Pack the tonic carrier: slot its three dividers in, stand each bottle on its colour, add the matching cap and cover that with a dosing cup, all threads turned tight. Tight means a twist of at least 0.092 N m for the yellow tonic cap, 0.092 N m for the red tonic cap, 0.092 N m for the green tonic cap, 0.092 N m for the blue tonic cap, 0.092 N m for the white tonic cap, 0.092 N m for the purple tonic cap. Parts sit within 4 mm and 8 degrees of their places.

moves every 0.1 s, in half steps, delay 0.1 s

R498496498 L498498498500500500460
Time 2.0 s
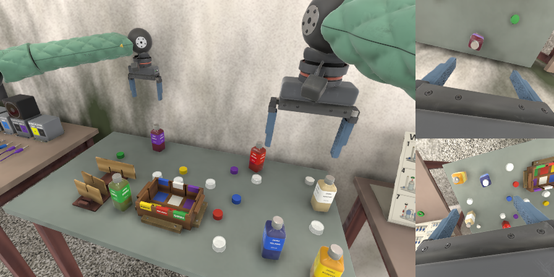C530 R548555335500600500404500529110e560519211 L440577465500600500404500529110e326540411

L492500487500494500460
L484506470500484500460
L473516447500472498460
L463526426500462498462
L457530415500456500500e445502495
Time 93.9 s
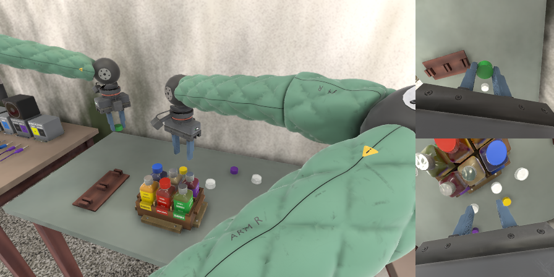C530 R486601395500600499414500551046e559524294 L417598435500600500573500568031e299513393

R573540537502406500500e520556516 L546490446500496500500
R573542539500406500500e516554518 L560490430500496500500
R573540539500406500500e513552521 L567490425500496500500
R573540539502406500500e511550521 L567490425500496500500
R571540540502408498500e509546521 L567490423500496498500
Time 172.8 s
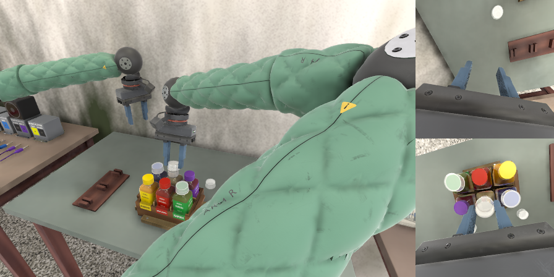C530 R478600379492596473404500529036e552512294 L438588433500600500429500430050e315556414

R495498493504500500500
R497500494518500496500e507506493
R498502496529500490500
R498502496535500488500
R498502496533500488510
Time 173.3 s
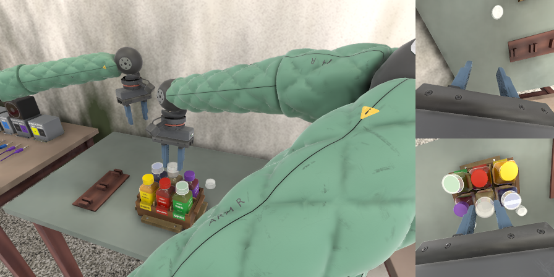C530 R477601378496599487404500529036e553511290 L438588433500600500429500429050e315556414

R498500498521500493504
hold
hold
R498494500
R498478498
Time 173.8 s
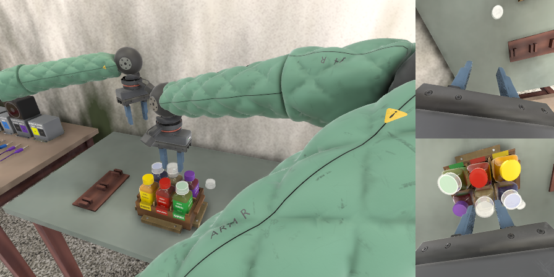C530 R477601378500600500404500529040e554509284 L438588433500600500429500429050e315556414

R498462498e498502504
R498468498
R498484500
hold
hold
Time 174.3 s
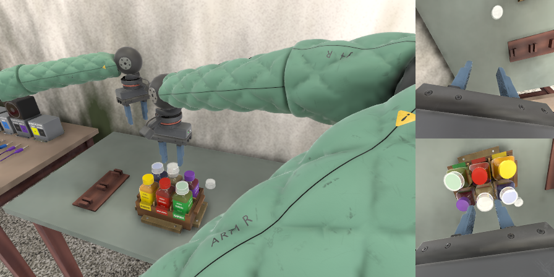C530 R478596378500600500404500529040e554509283 L438588433500600500429500429050e315556414

R498498498500500500478
hold
hold
hold
hold
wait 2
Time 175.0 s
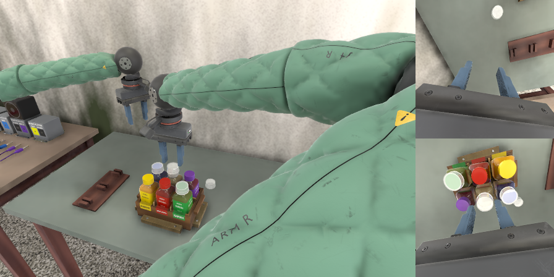C530 R478596378500600500404500529034e554509283 L438588433500600500429500429050e315556414

hold
hold
R498504498
R498510498
R498512498
R498510498
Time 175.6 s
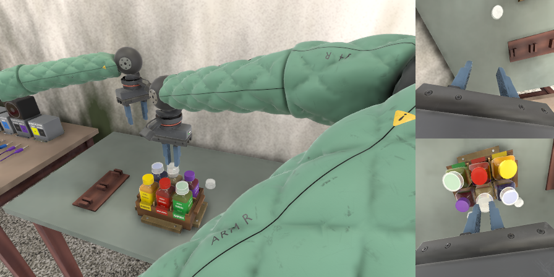C530 R478597378500600500404500529018e554509283 L438588433500600500429500429050e315556414

hold
R496500498
hold
hold
R498508498
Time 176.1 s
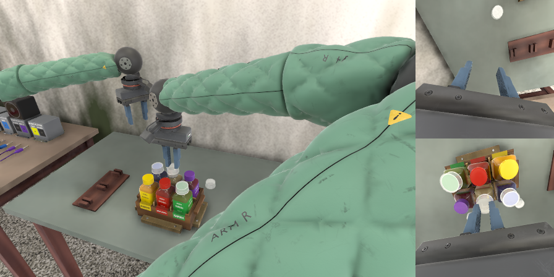C530 R477599378500600500404500529018e554509284 L438588433500600500429500429050e315556414

R498518498
R498520498
R498514498
R498508498
R498504498500500500532
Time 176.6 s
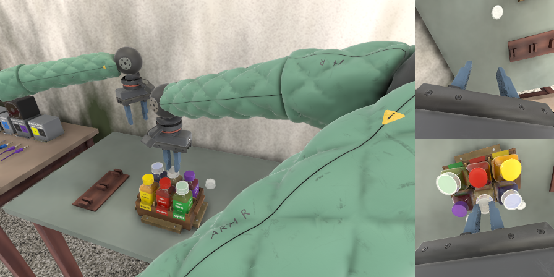C530 R477602378500600500404500529018e554510285 L438588433500600500429500429050e315556414

R500486498
R504464498 L500498496
R523446491 L508502483
R544448484e524516463 L516512470
R572478479e537536457 L525536461
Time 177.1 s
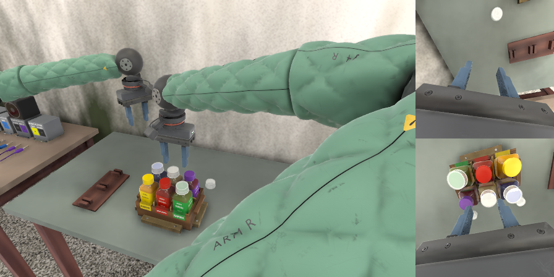C530 R481595377500600500404500529050e555509281 L439589431500600500429500430050e315556414

R590512477e543550454 L529560460
R596526478e543556452 L531574458
R598528476e540558451 L531578456
R596528474e538558449 L529576454
R597530472e534560451 L529576454
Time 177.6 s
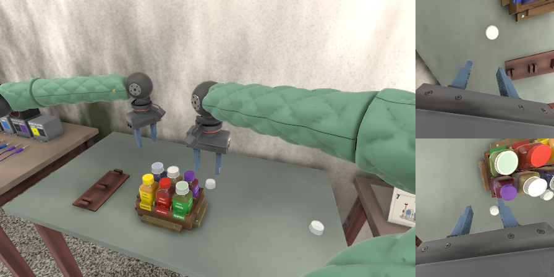C530 R506599372499600500404499529050e567522264 L448607420500600500429500430050e321563416

R600532474e532562452 L529576456
R598530476e527560456 L527566460
R598530476e523560457 L520552469
R598530474e521558455 L511534478
R598530474e517556460 L505514487
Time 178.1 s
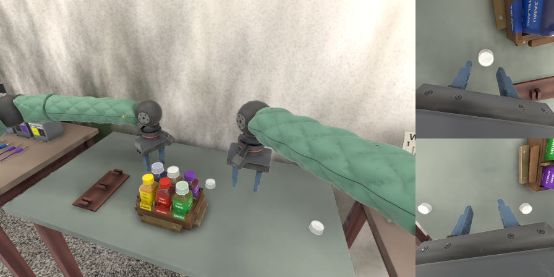C530 R534609365499600500404499529050e575540248 L455625410500600500429500429050e329572418

R598532474e516556464
R598532476e512552468
R600532474e510550467
R602532473e507546473
R598528476e505542477
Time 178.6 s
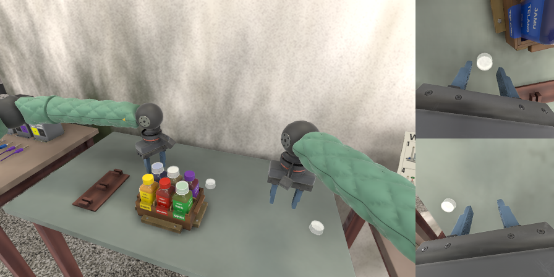C530 R561618359499600500404499529050e579557234 L456627409500600500429500429050e329573418

R596528476
R588526477
R568520482
R547514486
R521504491
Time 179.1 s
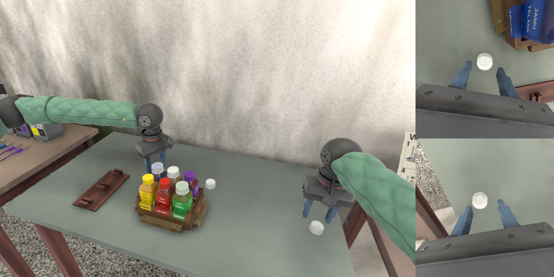C530 R584626353499600500404499529050e580568227 L456627409500600500429500429050e329574418

hold
R498494498
hold
hold
hold
L498518498
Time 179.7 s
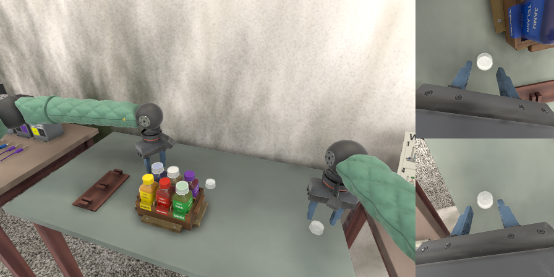C530 R586626353500600500404500529050e580569226 L456627409500600500429500429050e329574418

L498538498
L498542500
L498530498
R498496498 L498514498
L498500498502500500481
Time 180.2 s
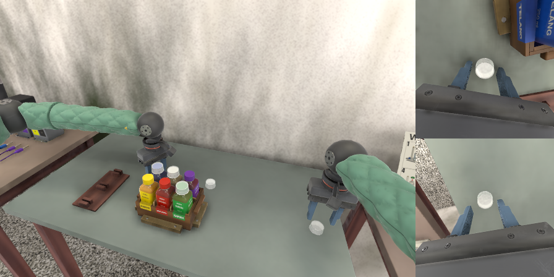C530 R586627353500600500404500529050e580569226 L456635409500600500429500429050e329578418

hold
hold
hold
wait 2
L498494498
L498476496
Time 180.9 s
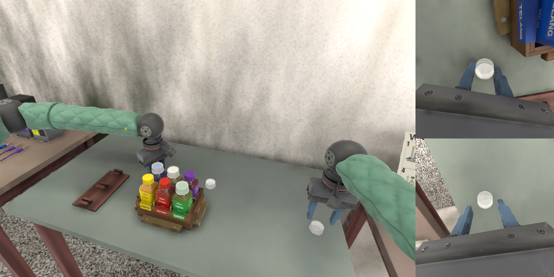C530 R586626353500600500404500529050e580569226 L456635409500600500429500429036e329578418

L499452494500502500500
L500424482500510500500
L500408470500516500500e516454496
L502398466500518500500
L501396462498520500500
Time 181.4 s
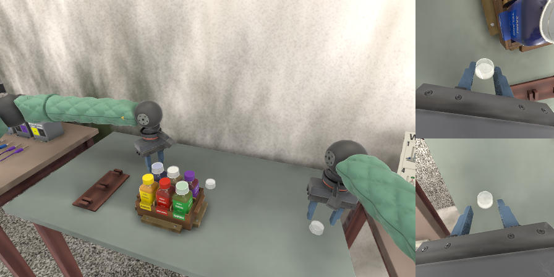C530 R586626353500600500404500529050e580569226 L456621406500600501425501434036e330570417

L501402460498522500500
L501412456500524500500
L504432437500534500500
L508450414500546500500
L509462406500552500500
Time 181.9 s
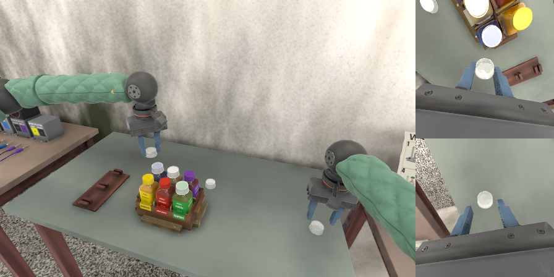C530 R586626353500600500404500529050e580569226 L458597393500600500411500454036e334559416

L507464410500550500500e544486495
L503472429500538500500
L502480451498526500500
L501490474498514500500
hold
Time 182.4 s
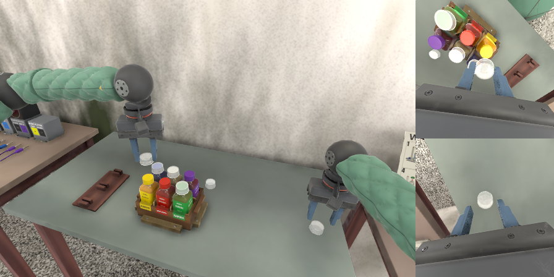C530 R586626353500600500404500529050e580568226 L460589373500600500400500491036e342554414

L496496498
hold
hold
hold
L498516498488500497500
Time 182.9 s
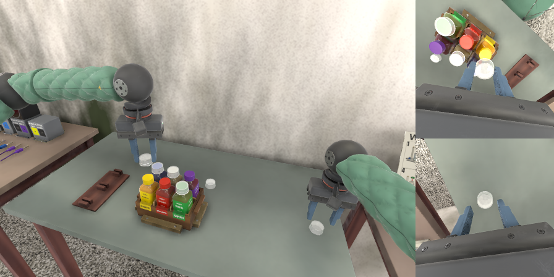C530 R586626353500600500404500529050e580569226 L460589372500600500400500493036e343554414

L498534498473500497500
L498540500468500498500
L498536498469500498500
L497528494476500499500
L497518494484500498500
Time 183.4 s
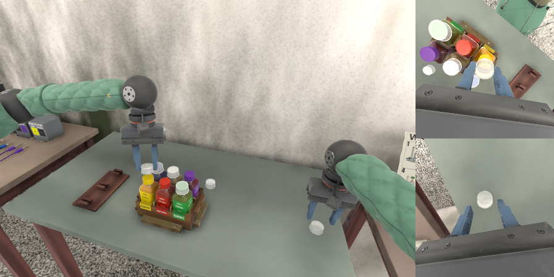C530 R586627353500600500404500529050e580568226 L460598372502597477400500493036e340568417

L499508492492500499500
L497502492
L499500490
L497500492504500500500
L497500494518500502500
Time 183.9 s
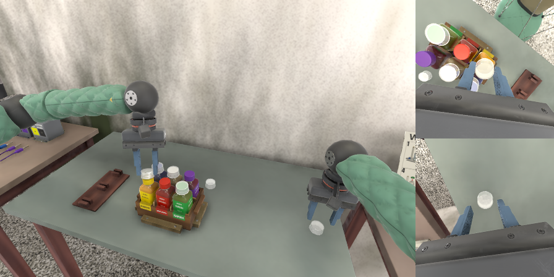C530 R586626353500600500404500529050e580569226 L460600370502596472400500493036e340573418

L498500496531500502500
L498502496536502502500e523446491
L498502498536500502510
L498500498522500501504
hold
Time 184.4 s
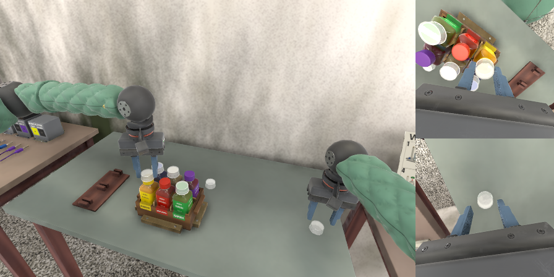C530 R586626353500600500404500529050e580569226 L460601369500600499400500493039e343562416

hold
L496494500
L498478498
L498462498
L498468498
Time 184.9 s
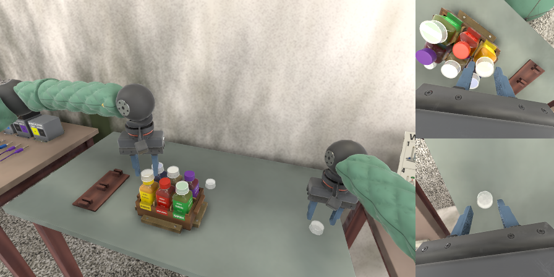C530 R586626353500600500404500529050e580568226 L460599370500600500400500494040e343560415

L498484498
hold
hold
L498498500500500500478
hold
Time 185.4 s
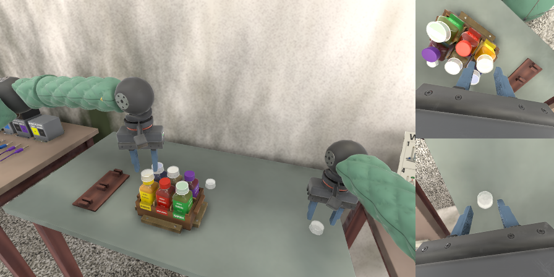C530 R586627353500600500404500529050e580568226 L460596370500600500400500494040e344558415

hold
hold
hold
L498504498
L498512498
L496514498
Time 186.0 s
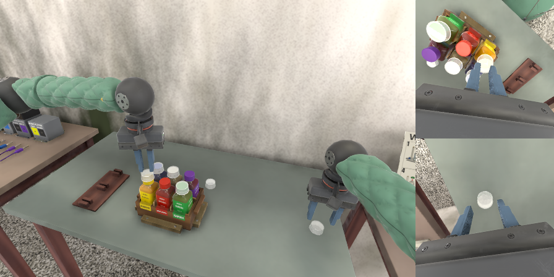C530 R586626353500600500404500529050e580568226 L460596370500600500400500494018e344558415

L496508498
L498502498
hold
L498500498
hold
hold
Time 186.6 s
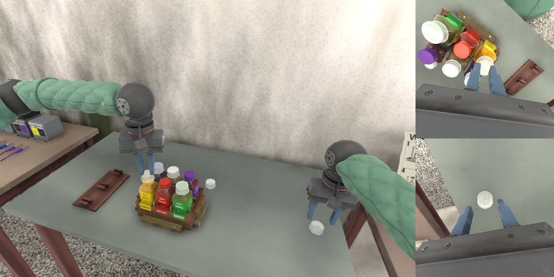C530 R586626353500600500404500529050e580568226 L460599370500600500400500494018e344560415

R498518498
R498538498
R498540498
R498526498
R496512498
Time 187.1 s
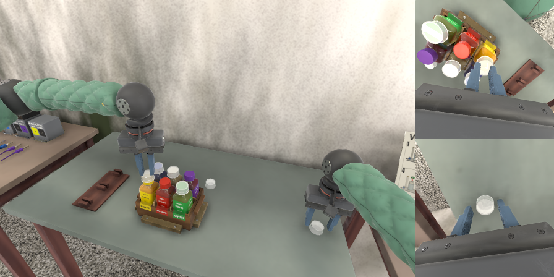C530 R586634353500600500404500529050e581569227 L460599370500600500400500494018e344560415

hold
R498496498
R498496498500500500481
R498496498
hold
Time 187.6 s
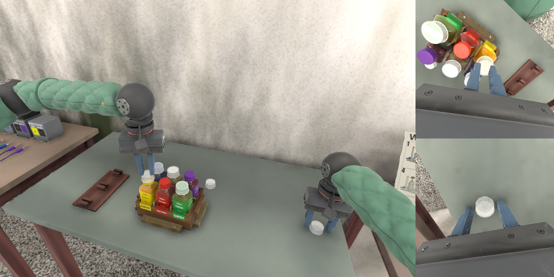C530 R586635353500600500404500529038e581569227 L460599370500600500400500494018e344560415

hold
R498492498
R496474498 L498508498
R490456499e499486512 L498518498
R465446506e500480516 L498520498
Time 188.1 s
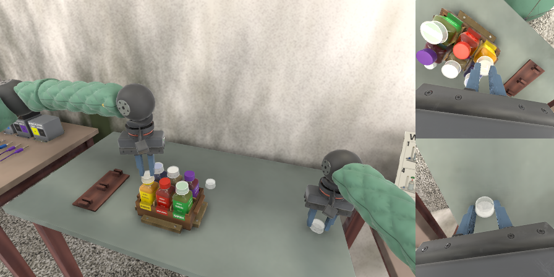C530 R586632353500600500404500529037e581569227 L460600370500600500400500494018e344560415

R437446514 L498514498
R416448520 L496508498
R406456522 L496506500500500500540
R404458522 L498488500500500500540
R402458522 L494468501500500500540
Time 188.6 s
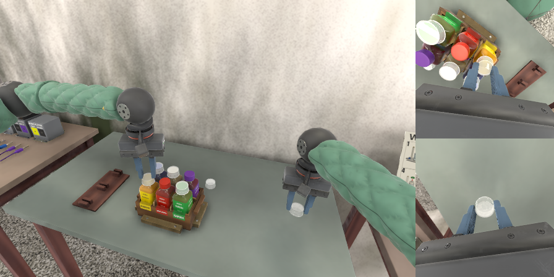C530 R567620358500600500404501529037e580561231 L460602370500600500400500494037e343561416

R400456522e492444549 L479450513500504500522
R398456523 L461444527500510500500
R400458522 L439460544500514500500
R402456522 L426480555500518500500
R402458522e481442559 L421490562500520500500e416518502
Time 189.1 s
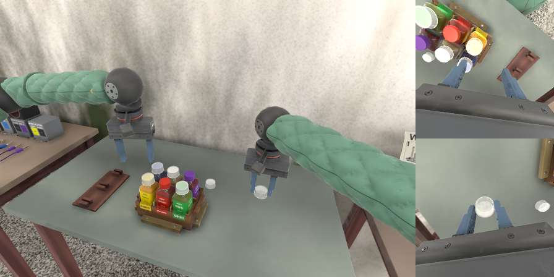C530 R540609364500600500404501529037e577545243 L450592377500600500400500502070e335558416

R404458522e479444561 L419488562502520500500e411508497
R404460520e475442561 L419488562502518500500e406480487
R404458522e470438566 L419488562500518500500e408482485
R400456522e466438569 L421488560500520500500e416502486
R402458522e464440569 L426490555500518500500
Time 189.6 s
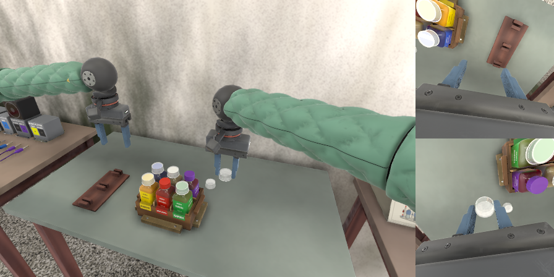C530 R514599370500600500404500529037e571529257 L429590395500600500402500520070e308557413

R404460524e462444567 L443492545500514500500
R414462521e461450563 L461492531500510500500
R433470514e470464550 L479496513
R455478508
R476488503
